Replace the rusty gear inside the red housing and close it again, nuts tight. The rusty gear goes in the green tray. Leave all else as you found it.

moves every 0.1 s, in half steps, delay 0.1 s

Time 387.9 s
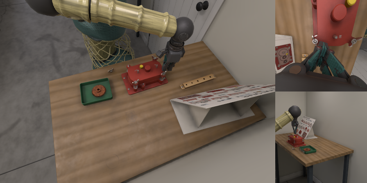C562 R543639361499600500491500600000e424563369

R508500453
R491502451
R462502461
R438498476e437508484
R426496492
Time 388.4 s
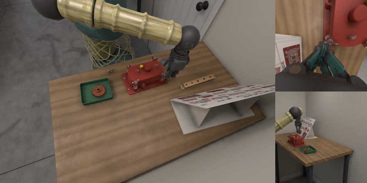C562 R543640350500600500491500600000e425565368

R426500504
R449500523
R471498540
R493498549
R509498551e507494505
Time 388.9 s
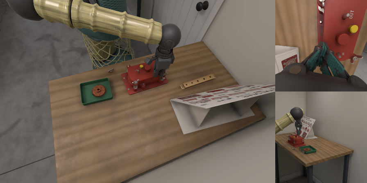C562 R528640354500600499491501600000e409563367

R538498541
R562500526
R577502514
R575502500
R554500479e550512499
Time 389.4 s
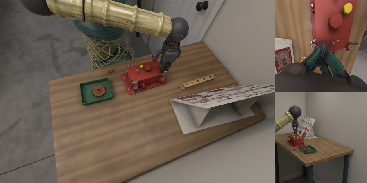C562 R539640362499600500491500600000e420562369

R529500462
R507500451
R493500450
R481500466
R476498485
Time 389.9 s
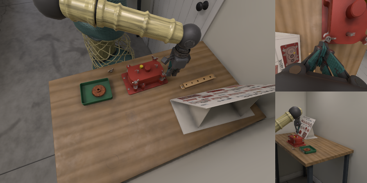C562 R546640352500600500491500600000e428565368

R483486496
R492474499500496500534
R494476503500484500500e492502497
R495490507500474500500e491510491
R493500507500468500500e491510491
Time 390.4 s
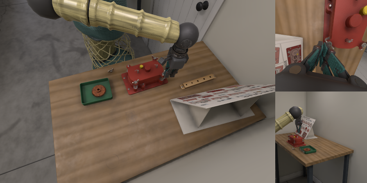C562 R542636350500600500486500599012e424564367

R491500511500466500500e489508493
R488498516500464500500e487508494
R488498516500464500500e485508494
R489498512500466500500e487508494
R489500512500466500500e489508493
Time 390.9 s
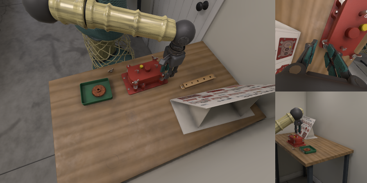C562 R540636353500600500455500589034e420567365

R491500511500466500500e489508493
R493498509500466500500e493510493
R495498505500466500500e493512493
R496500503500470500500
R498500500500482500500
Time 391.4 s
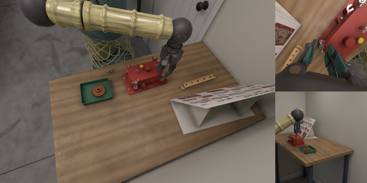C562 R537636355500600500427500568034e417570363

hold
R500500502500498500500
hold
hold
R502504502500488500500
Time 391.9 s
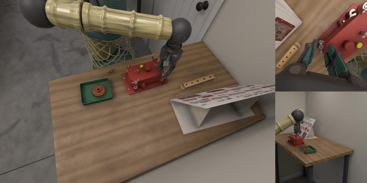C562 R537636355500600500423500564034e417570363

R502510502500476500500
R500520500500472500500
R498524500500472500500e500520488
R500522502498472500500e500520488
R500516500498474500500
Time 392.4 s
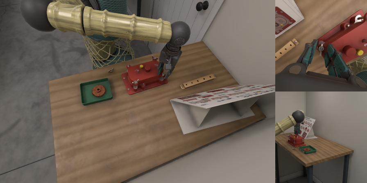C562 R537640355500600500412500548034e417573362

R500506502500484500500
hold
hold
R500500500500500500466
hold
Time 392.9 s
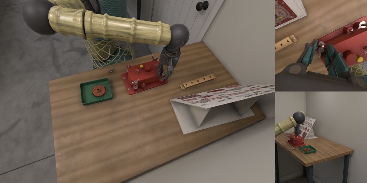C562 R537642355500600500407500537034e417575360

hold
hold
R500500502500504500500
R500500502500520500500
R500500502500540500500
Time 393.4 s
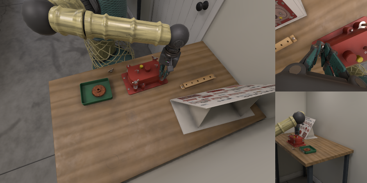C562 R537642355500600500408500539012e417574361

R500500502500562500500e503484510
R500500502500578500500
R500500502500586500500e504474516
R500500502500584500500
R500500502500564500500
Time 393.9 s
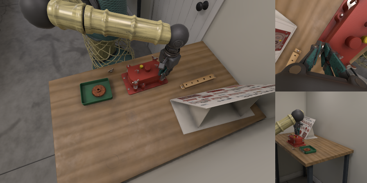C562 R537642355500600500444500583012e417570364

R502498502500544500500e505488507
R502498502500542502500
R502498502500550500500
R502498502500556500500
R502498502500556500500e506484511
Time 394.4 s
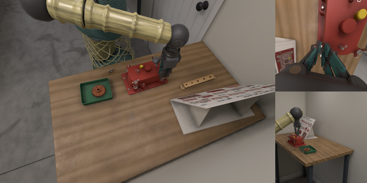C562 R537642355500600500490500599012e419565367

R502498502500548500500
R502498502500536500500
R502498502500522500500
hold
hold
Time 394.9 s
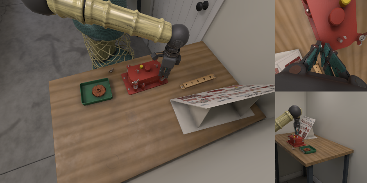C562 R537642355500600500524500597012e420561369

R502498502500506500521
hold
hold
hold
R498500500
